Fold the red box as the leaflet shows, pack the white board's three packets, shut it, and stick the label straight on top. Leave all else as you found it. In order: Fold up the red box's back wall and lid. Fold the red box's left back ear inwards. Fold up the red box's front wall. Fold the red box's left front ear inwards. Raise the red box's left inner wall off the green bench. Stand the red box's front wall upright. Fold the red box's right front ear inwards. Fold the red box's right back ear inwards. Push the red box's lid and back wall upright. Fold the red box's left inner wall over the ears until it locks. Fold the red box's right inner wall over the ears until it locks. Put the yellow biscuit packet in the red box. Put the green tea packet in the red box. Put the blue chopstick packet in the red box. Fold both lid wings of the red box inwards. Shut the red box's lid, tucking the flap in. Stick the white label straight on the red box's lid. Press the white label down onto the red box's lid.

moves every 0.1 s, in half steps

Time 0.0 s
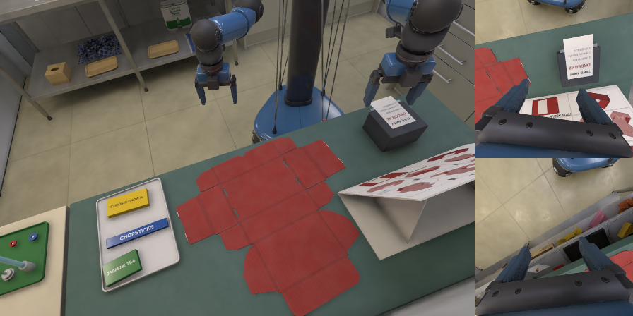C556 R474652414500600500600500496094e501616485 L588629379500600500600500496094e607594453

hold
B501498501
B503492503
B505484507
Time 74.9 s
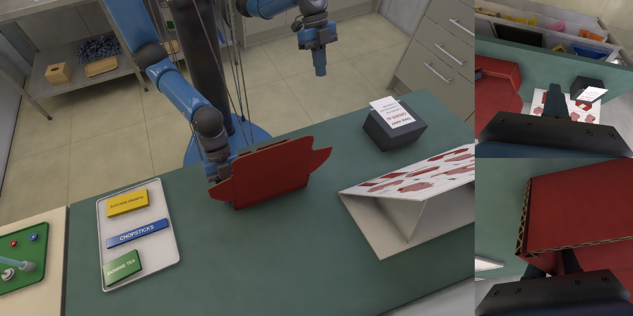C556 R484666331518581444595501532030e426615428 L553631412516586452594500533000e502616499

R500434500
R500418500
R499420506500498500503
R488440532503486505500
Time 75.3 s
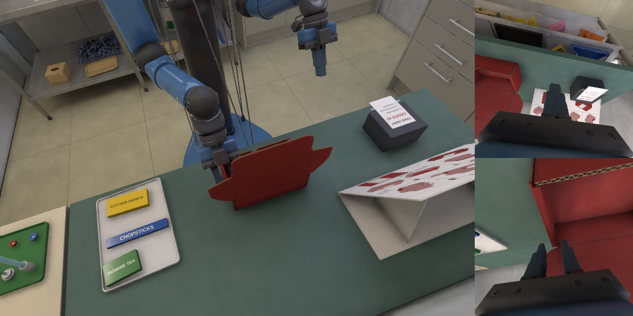C556 R484649332519581445594501534030e426615428 L553631412516586452594500533000e502616499

R469464558506472511509
R442488553509460518500
R417504534511452520514
R403512517511450520500
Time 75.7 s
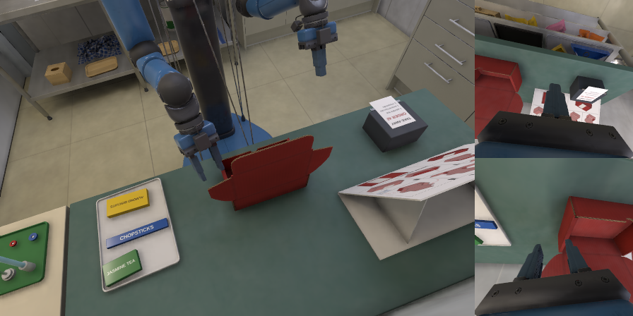C556 R470647342524587457578509562045e420617434 L553631412516586452594500533000e502616499

R401512507510450522505
R400512502512450522500
R398510500512452522506
R398510502510452522500
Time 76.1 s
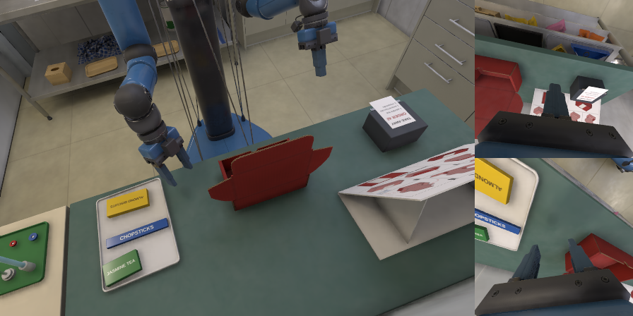C556 R448649342522594474548513587056e416617433 L553631412516586452594500533000e502616499

R398510500510450522506
R397508494510450522500
R397508486512450522505
R403510475512448523500
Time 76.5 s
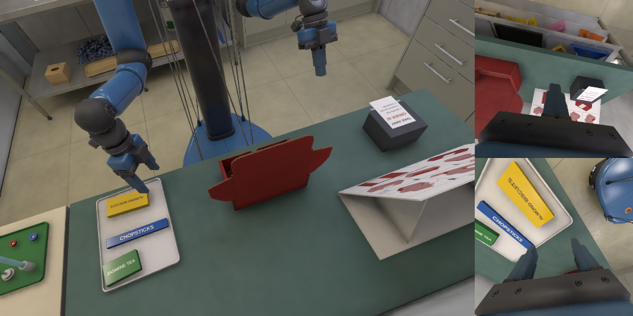C556 R426651341515598489510510599067e413616425 L553631412516586452594500533000e502616499

R408508467512448524506
R409506461510448524500
R418506461510450522500
R450504475506470513500
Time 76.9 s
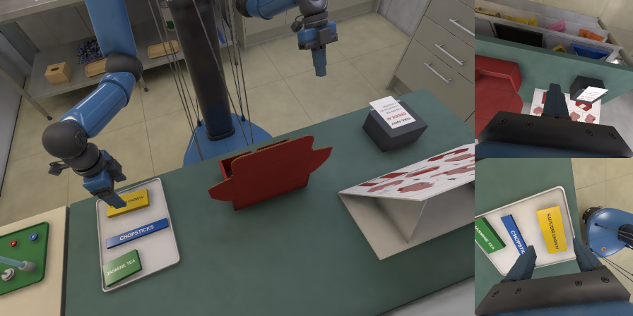C556 R407653333501600500472500596073e411611412 L553631412516586452594500533000e502616499

R483500493501490506500
hold
R502498500
R500504500500500500500
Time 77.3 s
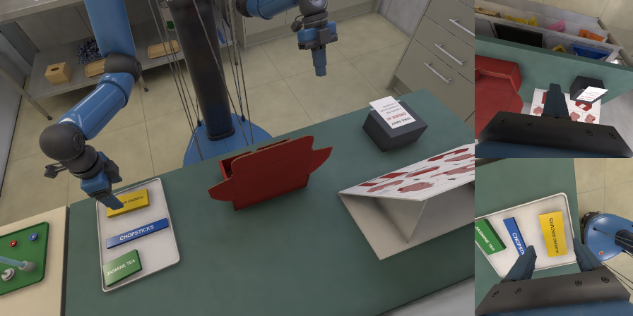C556 R407653332500600500471500596073e410611411 L553631412516586452594500533000e502616499

R498532498
R496558497500498500500
R496560499
R498548500
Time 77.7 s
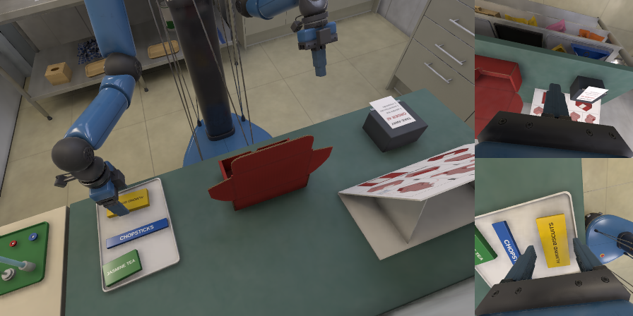C556 R406664332500600500470500595073e410611412 L553631412516586452594500533000e502616499

R500534500
R500524502
R500512500
hold
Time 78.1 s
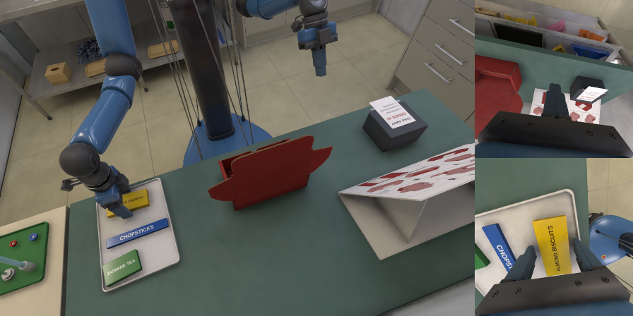C556 R406668332500600500470500595073e410611412 L553631412516586452594500533000e502616499

hold
R500500500500500500496
hold
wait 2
R500498500500500500496
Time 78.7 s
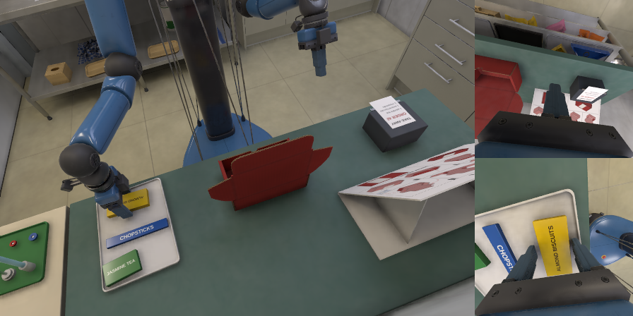C556 R406668332500600500470500595069e410611412 L553631412516586452594500533000e502616499

hold
R500498500500500500496
hold
R500500502500500500496
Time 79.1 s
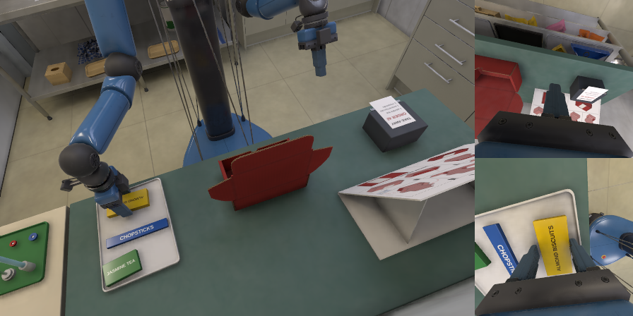C556 R406668332500600500470500595060e410611412 L553631412516586452594500533000e502616499

hold
R500500500500500500496
hold
R500500500500500500496
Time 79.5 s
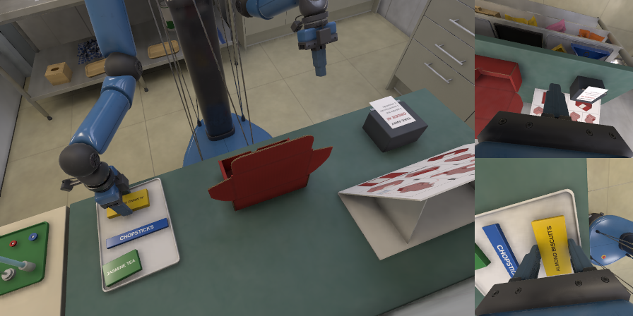C556 R406668332500600500470500595054e410611412 L553631412516586452594500533000e502616499

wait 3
R500500500500500500506
hold
R500496500
R500484500
R500468500
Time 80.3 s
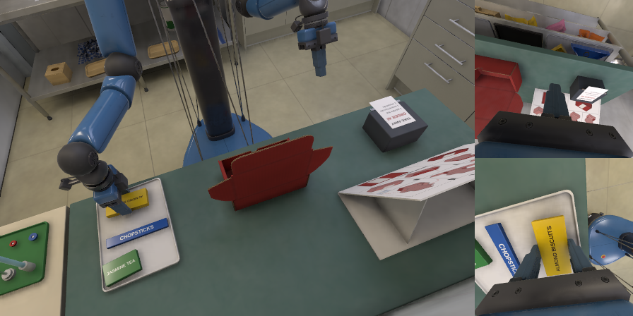C556 R406666332500600500470500595053e410611412 L553631412516586452594500533000e502616499

R500448500
R502438500
R502458500
R500486500
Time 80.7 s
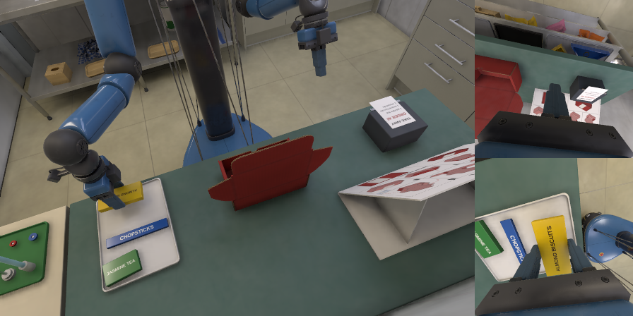C556 R406656332500600500470500595053e410611411 L553631412516586452594500533000e502616499

hold
hold
hold
R500498502
R523492506
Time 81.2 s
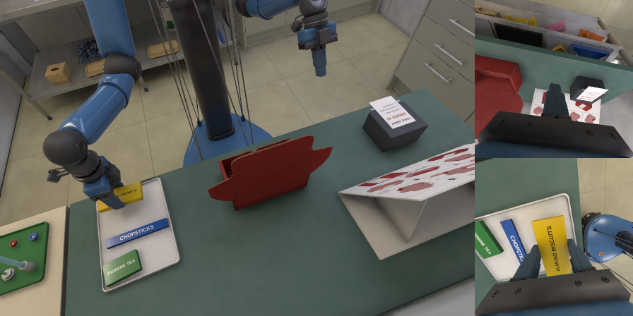C556 R406656332500600500470500595053e410611411 L553631412516586452594500533000e502616499

R565484514
R594478519
R604476521
R604474519
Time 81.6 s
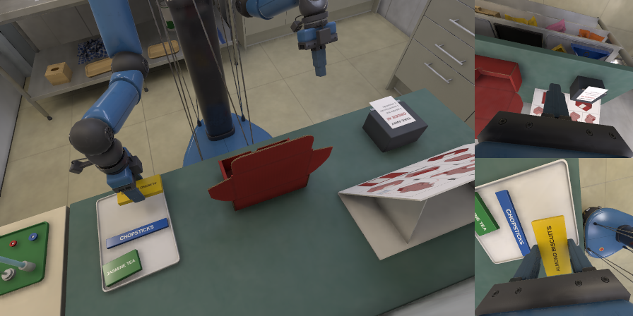C556 R424652336499600500470500595053e416612413 L553631412517586452594500533000e502616499

R602476520
R600478518
R602484518
R604490519500498498500
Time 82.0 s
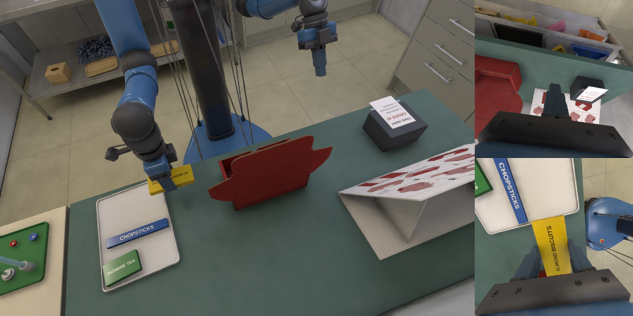C556 R446648340499600500470500595053e423611413 L552631412517586452594500533000e503616499

R604498519
R604502519
R604502519
R604502519
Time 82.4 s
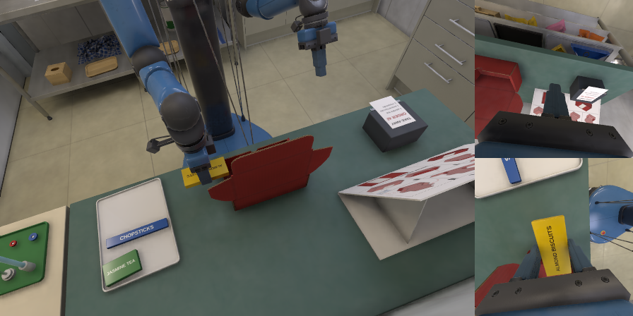C556 R470648344499600500469500595053e432609412 L553631412516586452594500533000e503616499

R605502517
R605504517
R604502519
R596510517
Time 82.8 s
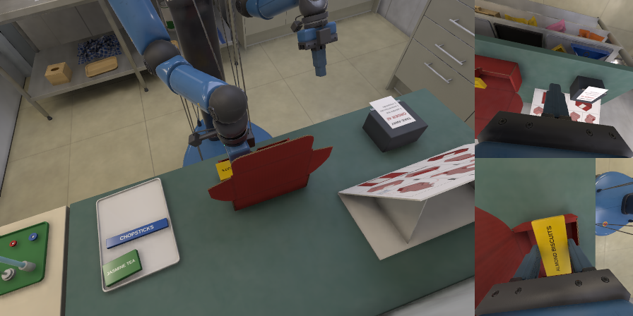C556 R493649348499600500469500595053e443604409 L553631412517586452594500533000e503616499

R583524515
R557542510
R526558505
R504564501
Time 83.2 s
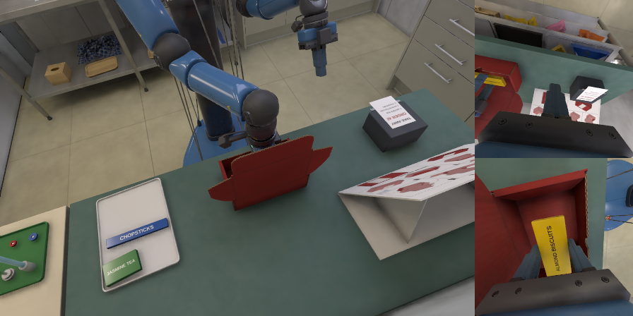C556 R506658350499600500469500595053e451600408 L553631412516586452594500533000e502616499

R498556500
R498544500
R498532500
R500520500500498500514
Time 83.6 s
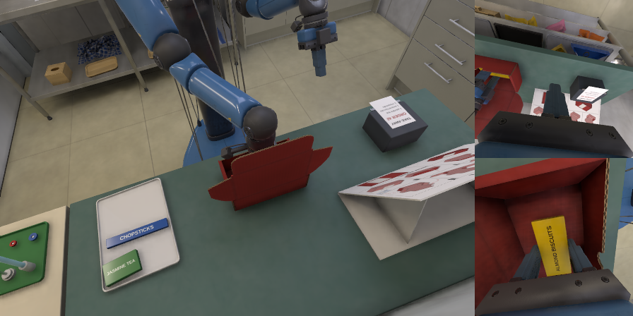C556 R506668350500600500469500595053e451599407 L553631412516586452594500533000e502616499

R500508500
hold
hold
hold
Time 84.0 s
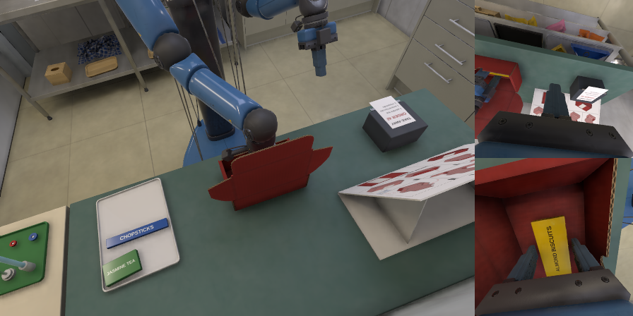C556 R506669350500600500468500595067e451599407 L553631412516586452594500533000e502616499

hold
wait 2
R500480500
R500446500
R500422502
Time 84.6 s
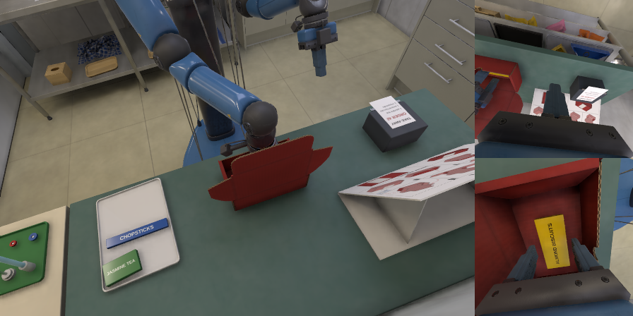C556 R506661350500600500468500595067e450600408 L553631412516586452594500533000e502616499

R500416502
R485430495498514500500
R458456482496538499500
R437476475494556499500
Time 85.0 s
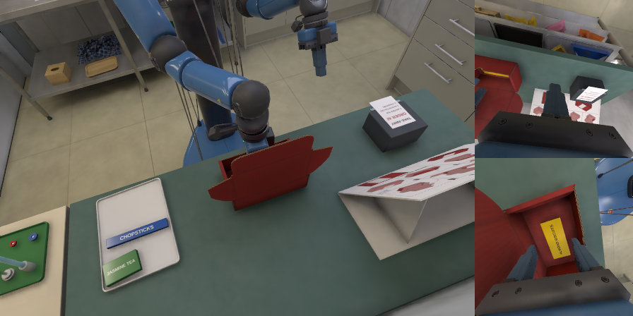C556 R500649348500600497486503599067e448601408 L553631412516586452594500533000e502616499

R430482473494560497500
R432482474492560497500
R434482474492560497500
R434482472494560499500
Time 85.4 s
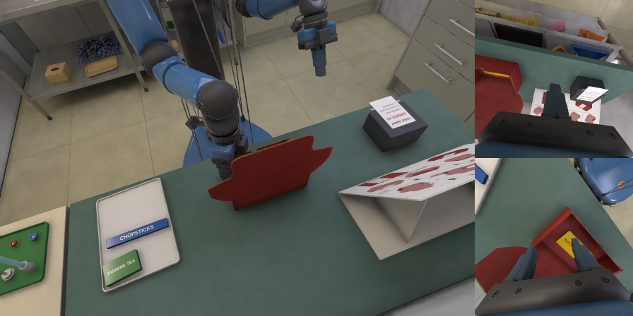C556 R485645342501600492532507594067e440605410 L552631412516586452594500533000e502616499

R435480466494560499500
R436480460494560499503
R437480454492558497500
R438480450492558497500
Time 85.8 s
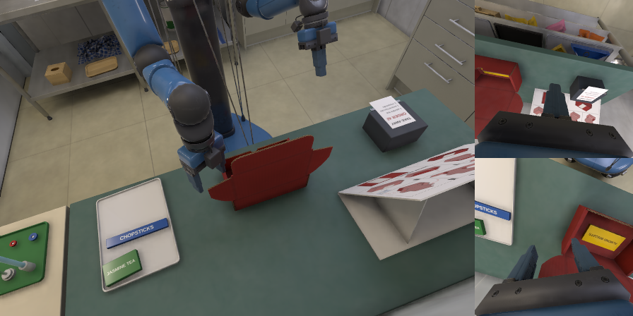C556 R471640333498599487570510570068e435606407 L553631412516586452594500533000e502616499

R438480450492560499500
R440480451492560499500
R440480451492560497500
R438480450492558497500
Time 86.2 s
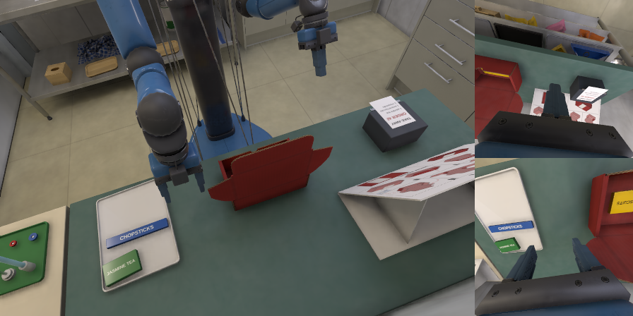C556 R457636322494598484594511531070e432604402 L553631412516586452594500533000e502616499

R437480452494558497500
R439480453494558497500
R438480450492560499500
R438480450492560499500
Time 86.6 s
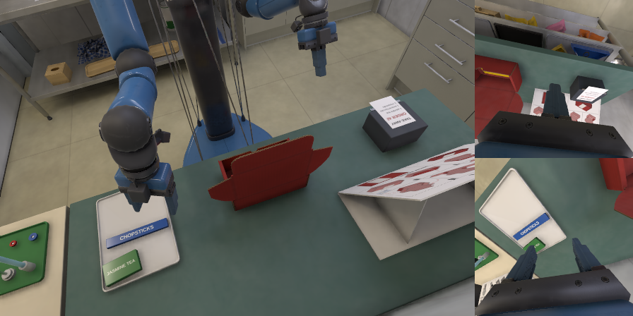C556 R443632311488598483598510486070e429599395 L553631412516586452594500533000e502616499

R439480453492560497500
R439480453492558497503
R439478453492558499500
R437478452492560499500
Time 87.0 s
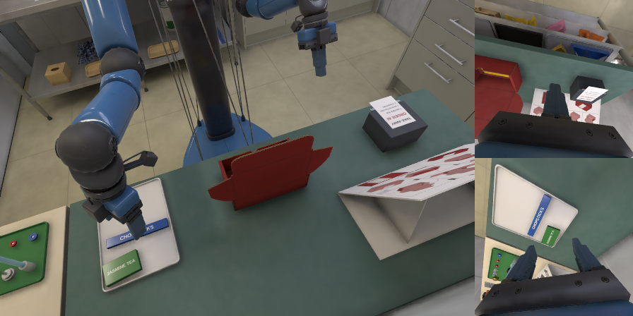C556 R430627300482597485582506444070e425593386 L553631412516586452594500533000e502616499

R437480452492560497500
R439480453492560497500
R441480455492558497500
R453484465494544499500
